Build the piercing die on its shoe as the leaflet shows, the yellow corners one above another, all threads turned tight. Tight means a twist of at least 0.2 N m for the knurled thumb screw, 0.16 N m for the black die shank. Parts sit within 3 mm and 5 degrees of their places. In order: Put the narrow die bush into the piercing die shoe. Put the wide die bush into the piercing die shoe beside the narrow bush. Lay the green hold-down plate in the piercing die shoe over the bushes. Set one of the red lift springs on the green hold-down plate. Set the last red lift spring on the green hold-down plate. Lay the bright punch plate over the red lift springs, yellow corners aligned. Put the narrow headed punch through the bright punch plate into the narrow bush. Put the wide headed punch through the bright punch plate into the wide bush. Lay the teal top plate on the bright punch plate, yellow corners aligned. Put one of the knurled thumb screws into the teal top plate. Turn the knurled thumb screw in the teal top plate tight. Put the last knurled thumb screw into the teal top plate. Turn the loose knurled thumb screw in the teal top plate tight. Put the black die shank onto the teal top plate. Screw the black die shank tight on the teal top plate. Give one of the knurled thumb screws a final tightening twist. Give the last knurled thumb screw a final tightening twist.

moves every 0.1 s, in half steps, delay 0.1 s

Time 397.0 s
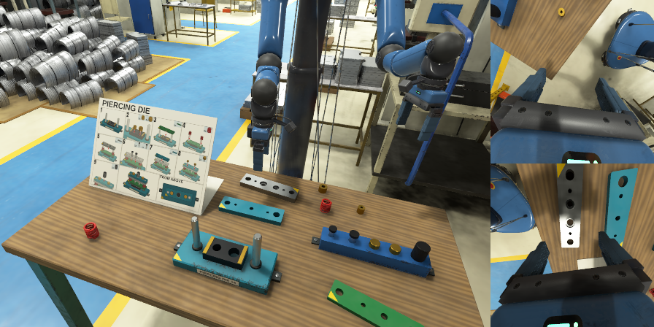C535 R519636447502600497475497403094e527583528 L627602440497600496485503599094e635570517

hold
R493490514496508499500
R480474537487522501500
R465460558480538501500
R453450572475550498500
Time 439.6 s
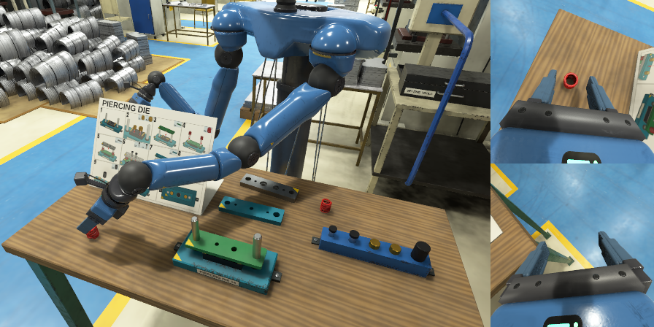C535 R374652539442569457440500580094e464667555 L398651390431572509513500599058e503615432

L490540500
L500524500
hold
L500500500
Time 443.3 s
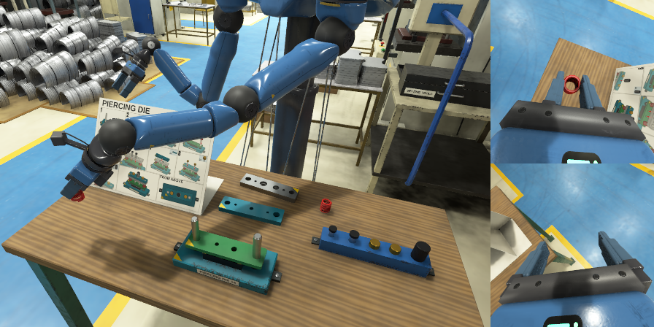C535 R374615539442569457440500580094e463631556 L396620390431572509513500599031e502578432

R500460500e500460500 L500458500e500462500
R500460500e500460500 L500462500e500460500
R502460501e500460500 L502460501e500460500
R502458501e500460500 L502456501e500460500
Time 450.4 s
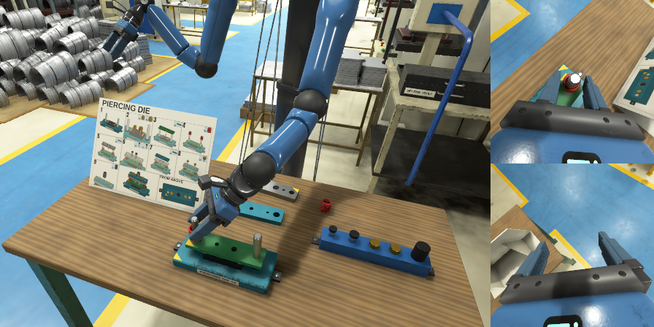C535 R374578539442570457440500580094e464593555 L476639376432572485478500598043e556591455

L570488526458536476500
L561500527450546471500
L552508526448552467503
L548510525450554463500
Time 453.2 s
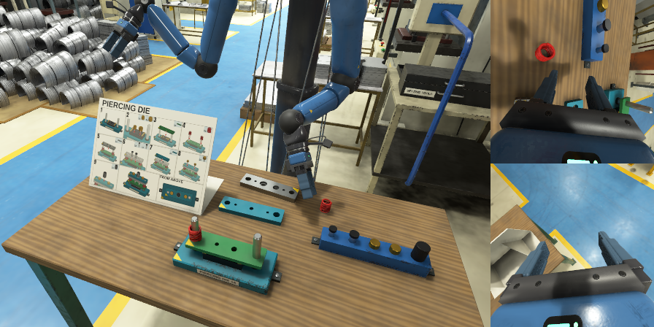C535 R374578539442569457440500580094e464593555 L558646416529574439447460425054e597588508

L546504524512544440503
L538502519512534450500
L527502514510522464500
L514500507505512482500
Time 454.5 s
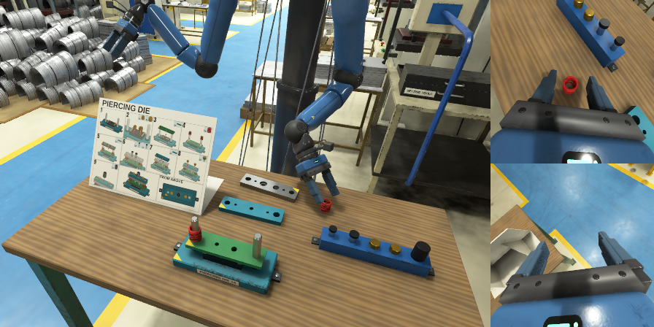C535 R374578539442569457440500580094e464593555 L571653418542564436416501446046e597587511

L499524497
hold
L502500501
L501498503500500500460
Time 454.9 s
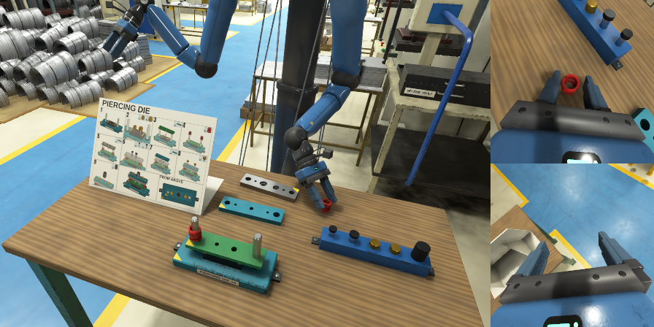C535 R374578539442569457440500580094e464593555 L571656417542564436416500446044e596587510

L500498500500500500460
L500500500500500500469
hold
hold
hold
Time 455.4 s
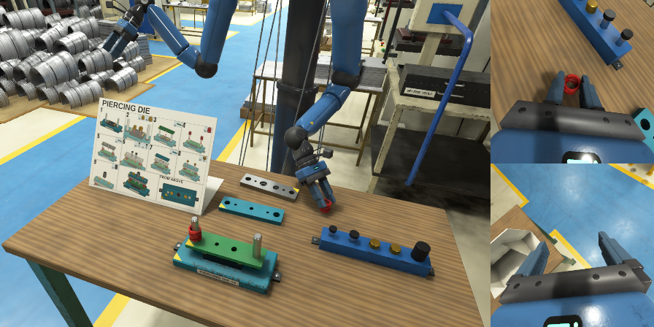C535 R374578539442569457440500580094e464593555 L571656417542564436416501446030e596587510

L493472493500502500500
L482446483500506500500
L460440463502510501500
L435444439502516501500
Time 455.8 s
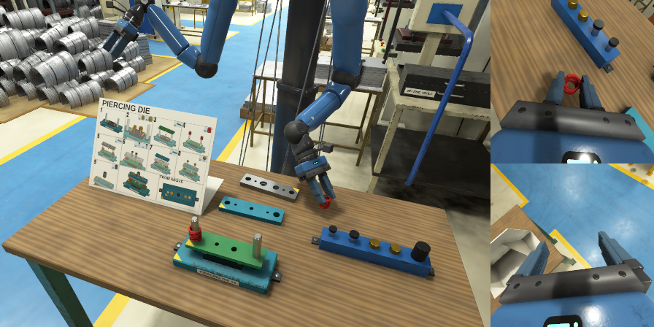C535 R374577540442569457440500580094e464593555 L566647413539565434414500450030e595588509

L423452425502520501500
L420460421502520501500
L420462421502520501500
L419462423502522501500
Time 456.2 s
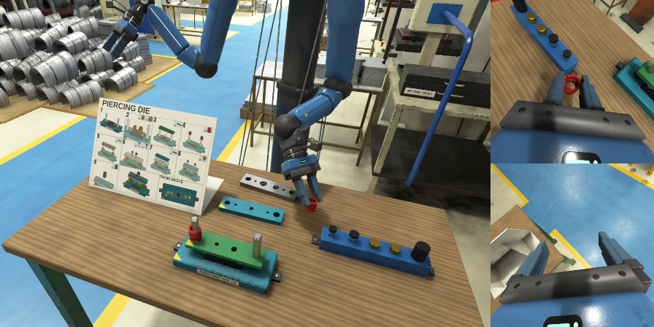C535 R374578539442569457440500580094e464593555 L549638396528566430407501463030e584593498

L418460425501522503500
L420460426499522502500
L420462426497522501500
L421462424497522501500
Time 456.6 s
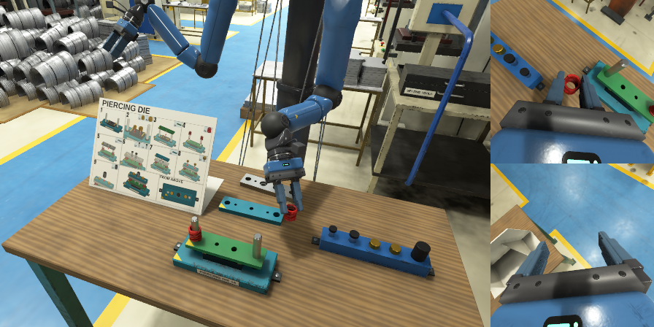C535 R374578539442569457440500580094e464593555 L531629379515566426402500479030e572596484

L421462424497520501500
L425462429497518501500
L441470445497516501500
L460478463497512501500
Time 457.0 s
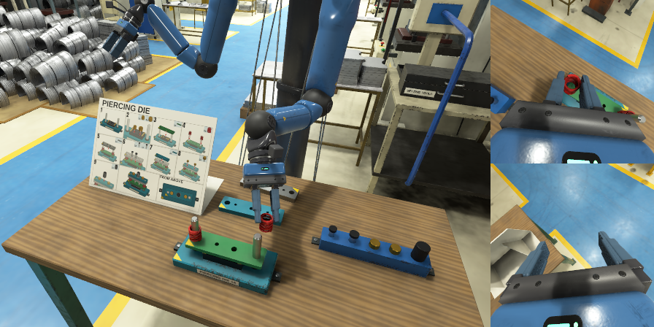C535 R374578539442569457440500580094e464593555 L515621363505565424400500493030e561595470

L478488483
hold
L502498501
hold
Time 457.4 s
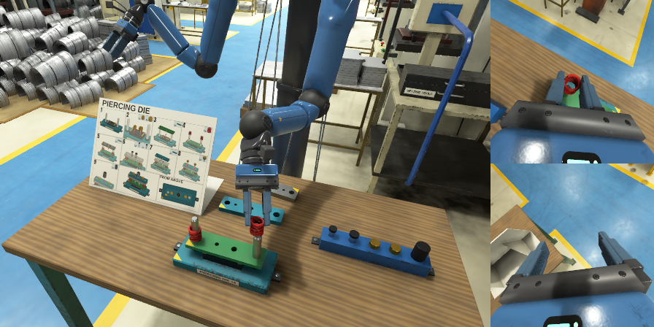C535 R374578539442569457440500580094e464593555 L512620361503564423400500496030e559594468

hold
hold
L500502500
L502506501501502498500
L503510499
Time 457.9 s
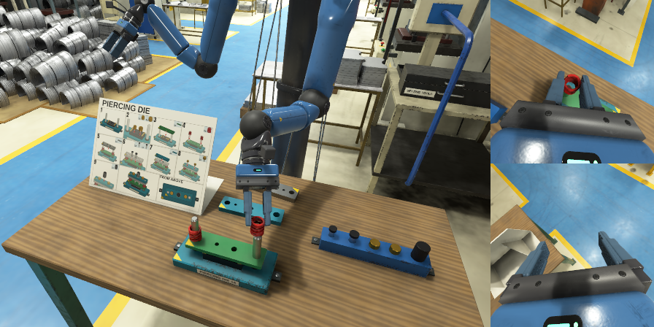C535 R374578539442569457440500580094e464593555 L512620361503564423400500496030e560594468

L503510499
L503508499
L502510501
L502510501
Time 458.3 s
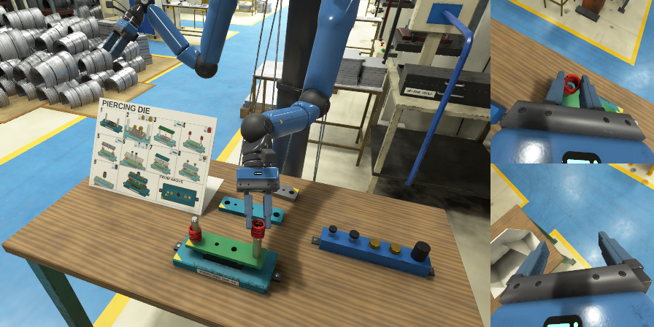C535 R374578539442569457440500580094e464593555 L513623361503564424400500497030e560594468

L500510500
L500506500
L500502500
hold
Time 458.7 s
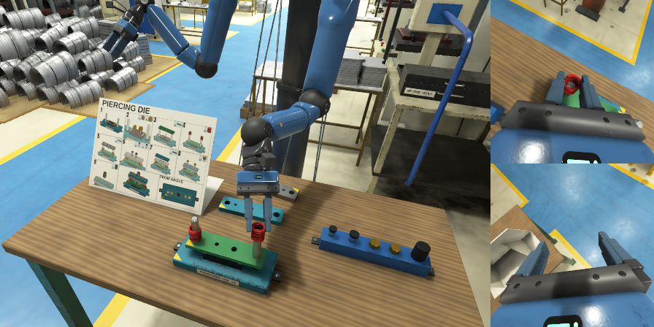C535 R374578539442569457440500580094e464593555 L513625361503564424400500497030e560594469

hold
hold
L500522500
L500544500
L502554501
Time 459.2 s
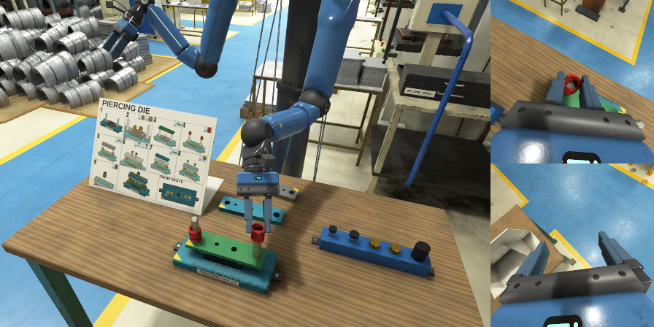C535 R374578539442569457440500580094e464593555 L513628361503564424400500496030e560594469

L502556501
L500546500
L500532500500500500513
L500516500
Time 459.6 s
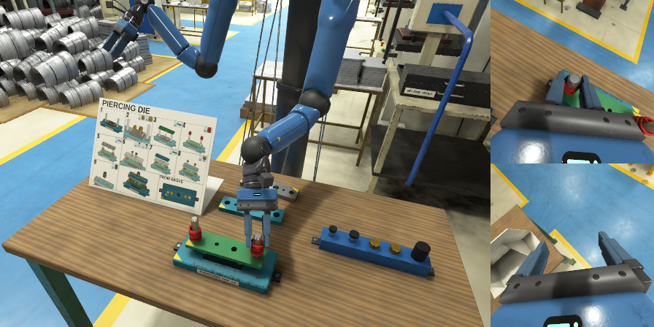C535 R374578539442569457440500580094e464593555 L513639361503564423400500496030e560594469

hold
hold
hold
hold
L500484529
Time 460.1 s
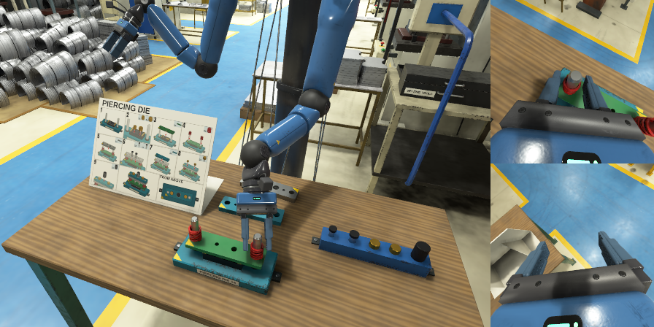C535 R374578539442569457440500580094e464593555 L513641361503564423400500496043e560594468

L500472563502498501505
L509484593514486512500
L517504613526474525511
L521520621536466532500
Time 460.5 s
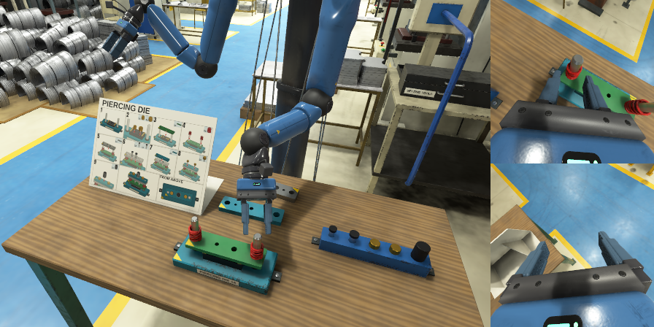C535 R374578539442569457440500580094e464593555 L514637376504570429401494489043e567596478

L525528623540460534518
L526530625542454531500
L526532625544452528507
L525530626544450525500
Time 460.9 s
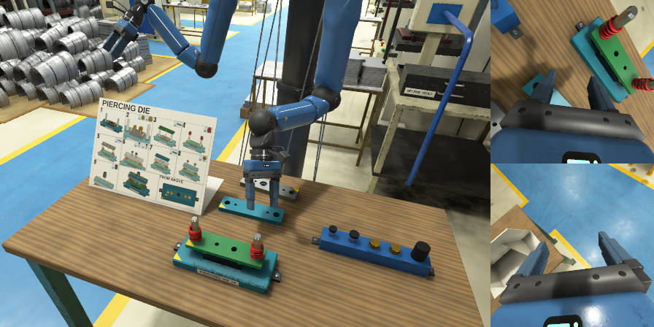C535 R374578539442569457440500580094e464593555 L519643404503588453413479455067e576595487

L525530626544448520506
L525528626543448515500
L524526621541450511504
L521520597534458506500
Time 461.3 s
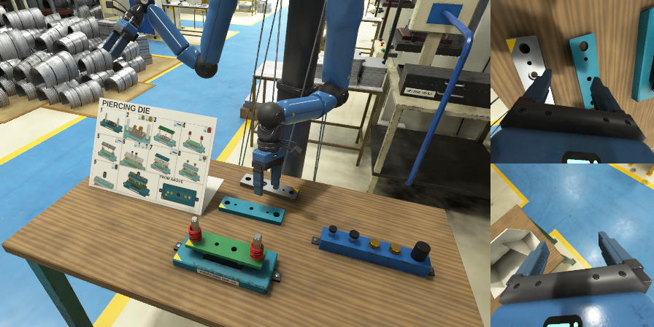C535 R374578539442569457440500580094e464593555 L524649431501599484441488420078e585594494

L514514568527470504500
L506508538516484501500
hold
hold
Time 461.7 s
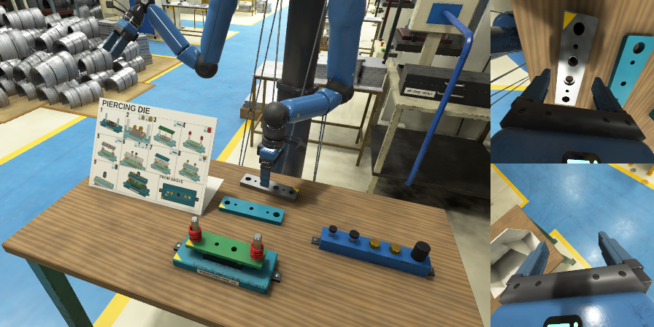C535 R374578539442569457440500580094e464593555 L527652444500600500457500410078e587593496

L500500500
L502504501500500500495
L500526500
L500546500500500500490
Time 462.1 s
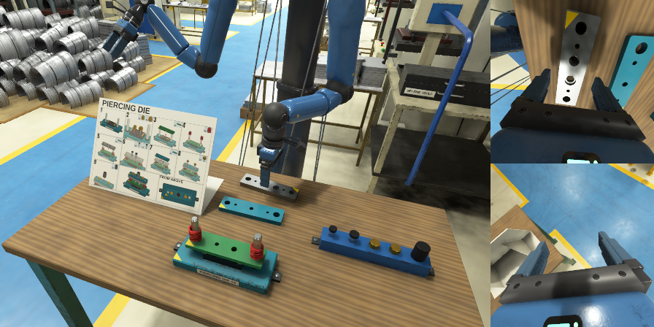C535 R374578539442569457440500580094e464593555 L527653444500600500457500410078e587593496

L498550499
L499542497
L500522500
hold
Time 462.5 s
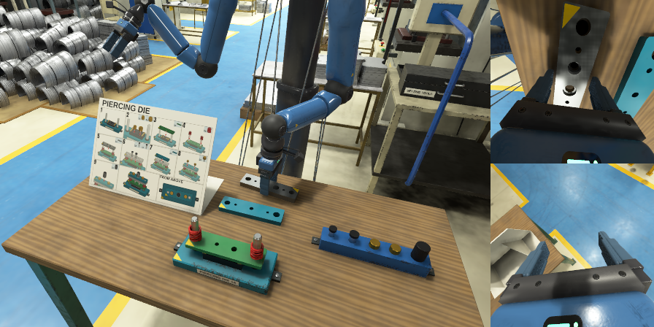C535 R374578539442569457440500580094e464593555 L527663444501600500457500410068e586593496

L502500501
L500500500500500500460
L500500500500500500460
L500498500500500500460
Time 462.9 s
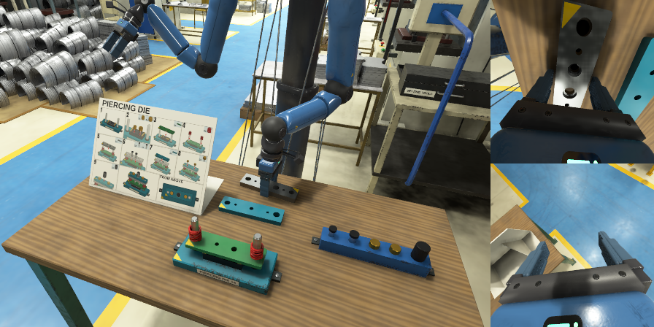C535 R374578539442569457440500580094e464593555 L527663444500600500457500410068e586593496

L500498500500500500460
L499498497500500500460
L501498498500500500490
L501498498500500500490
L501498498500500500490
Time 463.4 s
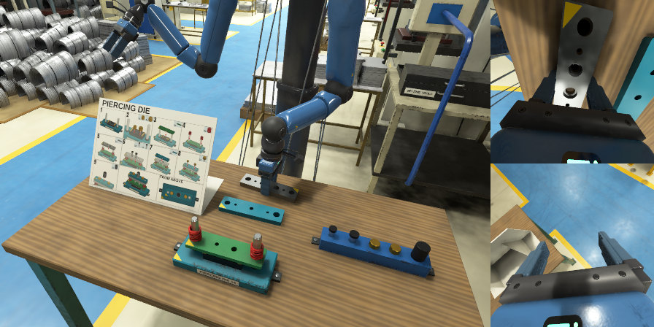C535 R374578540442569457440500580094e464593555 L527663444501600500457500410056e586593496

hold
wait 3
L496466492500490500500
L492432480500476500500
L479414456499450502500
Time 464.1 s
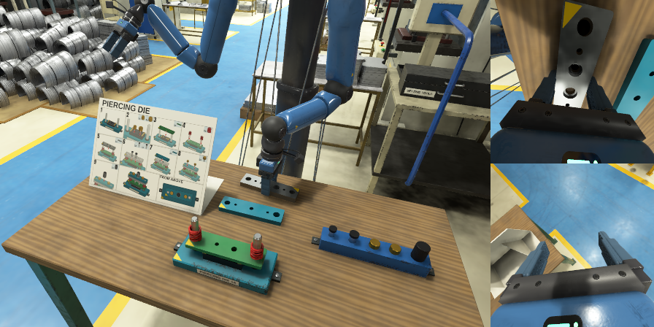C535 R374578539442569457440500580094e464593555 L527659443501600501462501407056e585594495

L468408440499426502500
L465412430497416501500
L466424429498414499500
L465434430500416500500
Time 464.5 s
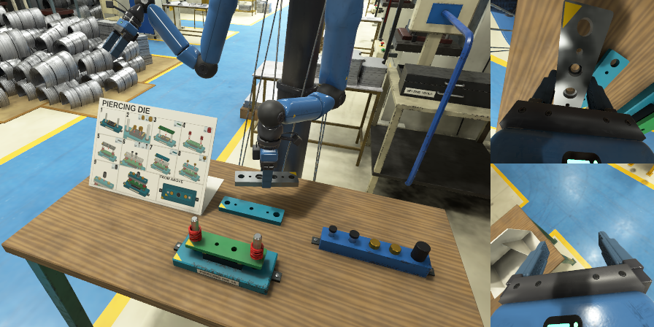C535 R374577539442569457440500580094e464593555 L521642430501600500518500402056e573596485

L467438431499416502500
L470442431498416503500
L469448433495416504500
L469456433495416504500
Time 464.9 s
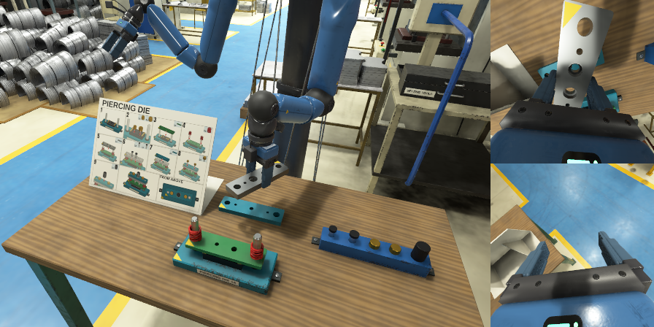C535 R374578539442570457440500580094e464593555 L514631414499600500575500434056e562595471

L467464434497416505500
L470470434501416503500
L470476434503416499500
L470482434503416499500
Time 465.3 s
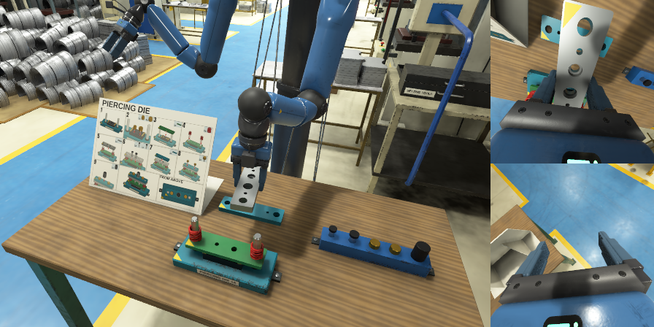C535 R374578539442569457440500580094e464593555 L507626398499600498600501495056e552591458

L469486435503416499500
L469492435503416499500
L469496435500416500500
L471496436499416502500
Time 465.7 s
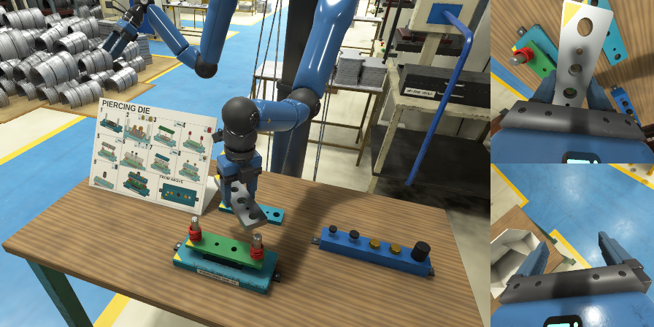C535 R374578539442570457440500580094e464593555 L500626383500600501581500558056e544584445

L471496439499420502500
L476494450499434502500
L483492464498454499500
L492490483498476499500
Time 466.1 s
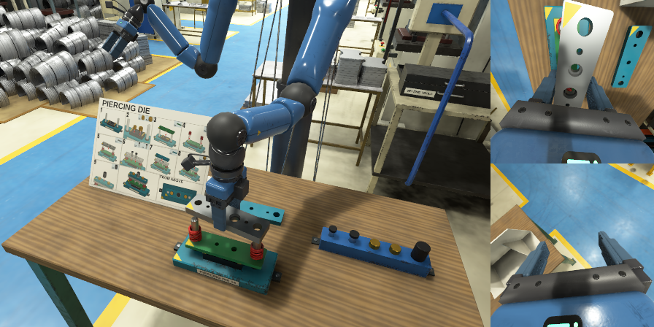C535 R374578539442570457440500580094e464593555 L494627370500600500538500593056e539577435

L498488499499494502500
hold
hold
hold
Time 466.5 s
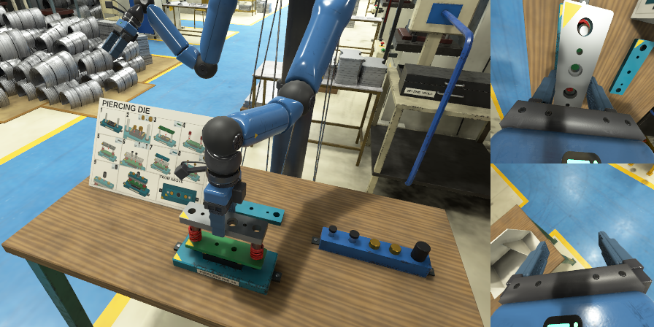C535 R374578539442570457440500580094e464593555 L493627369500600500532500595056e538576435

hold
hold
L499488504
hold
